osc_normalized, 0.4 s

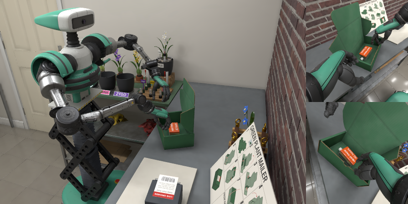R 505 -47 941, 5 3 -100, 77 63 6, 6, tips 16 50 122, 21 92 126, 4 51 126, -13 60 122, -27 62 109. L 420 163 993, -7 -42 -90, -97 24 -4, 51, tips 15 -14 125, 21 -80 126, 4 -80 125, -12 -81 121, -28 -83 110. Base. Camera 870 -1101 1650, -32 83 -45, 94 34 -4

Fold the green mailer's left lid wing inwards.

[0.000, 0.000, 0.000, -0.002, -0.002, 0.006, 0.74, 0.003, -0.019, 0.001, 0.000, -0.032, 0.000, 0.000, 0.000, 0.000, 0.000, -0.041, 0.001, -0.004, -0.039, 0.000, 0.036, 0.005, -0.002, -0.001, 0.007, 0.000, -0.07, 0.000, 0.000, 0.000, 0.000, 0.000, 0.000, 0.000, 0.000, 0.000, 0.000, 0.000, 0.000, 0.000, 0.000, 0.000, 0.001, 0.001, 0.001]
